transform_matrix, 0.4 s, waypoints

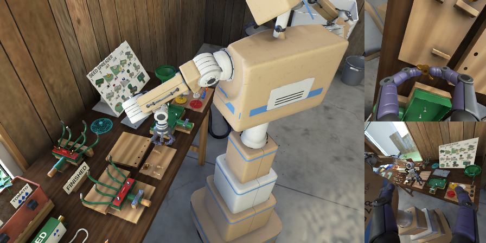R 339 -124 1351, 7 91 -40, 86 -26 -44, 126, tips 0 -74 146, 0 74 147. L 209 401 857, 0 0 -100, 33 94 0, 11, tips 0 15 129, 0 -13 130. Base. Camera -689 665 1955, 66 -27 -71, -39 -92 -1
right matrix: 0.503 0.862 0.071 0.339 0.317 -0.260 0.912 -0.124 0.804 -0.436 -0.404 1.351; gripper: 0.126; thumb: 0.000 -0.074 0.146; index: 0.000 0.074 0.147
left matrix: -0.945 0.328 0.003 0.209 0.328 0.945 0.001 0.401 -0.003 0.002 -1.000 0.857; gripper: 0.011; thumb: 0.000 0.015 0.129; index: 0.000 -0.013 0.130
base: 0.000 0.000 0.000

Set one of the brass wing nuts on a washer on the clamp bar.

right matrix: 0.502 0.862 0.071 0.339 0.316 -0.260 0.913 -0.124 0.805 -0.436 -0.403 1.351
left matrix: -0.947 0.320 -0.004 0.209 0.320 0.947 0.000 0.402 0.003 -0.001 -1.000 0.928; gripper: 0.000; thumb: 0.000 0.005 0.124; index: 0.000 0.003 0.121
